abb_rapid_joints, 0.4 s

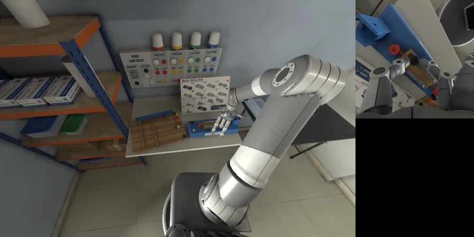R joints 37 34 22 110 -31 46 -162, 547 -168 951, 0 0 -100, -83 56 0, 23, tips 0 -25 176, 30 124 158, 0 22 179, -30 120 161. Torso joints 821. Base. Camera 15 157 1683, 61 1 -79, 2 -100 0
MoveAbsJ [37.2,34.3,22.2,109.5,-31.4,46.1,-161.6], vmax, fine, tool0;
g_MoveTo 23.4;
Set_thumb [0.0,-24.8,176.0];
Set_index [30.3,123.7,158.0];
Set_middle [0.0,21.8,178.5];
Set_ring [-30.3,119.7,161.3];
Set_torso [820.9];
Set_base [0.0,0.0,0.0];

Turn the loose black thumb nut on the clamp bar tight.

MoveAbsJ [30.2,33.0,13.5,109.5,-23.0,44.9,-127.5], vmax, fine, tool0;
g_MoveTo 3.8;
Set_thumb [0.0,-12.8,171.7];
Set_index [30.3,116.1,164.1];
Set_middle [0.0,3.9,171.7];
Set_ring [-30.3,116.1,164.1];
